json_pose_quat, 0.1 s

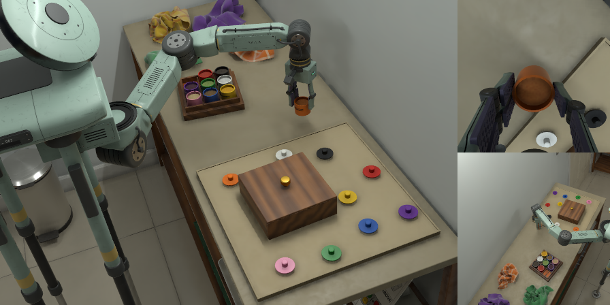R 814 105 99, 1 0 -100, 59 -81 0, 50. Base. Camera 214 -1371 1290, 17 74 -65, 94 -32 -12
{"arm": {"position": [0.814, 0.105, 0.099], "rotation": [0.001, -0.950, -0.311, -0.004], "gripper": 0.050}, "base": [0.000, 0.000, 0.000]}

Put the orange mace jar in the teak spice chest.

{"arm": {"position": [0.783, 0.145, 0.105], "rotation": [0.001, -0.951, -0.310, 0.001], "gripper": 0.041}}
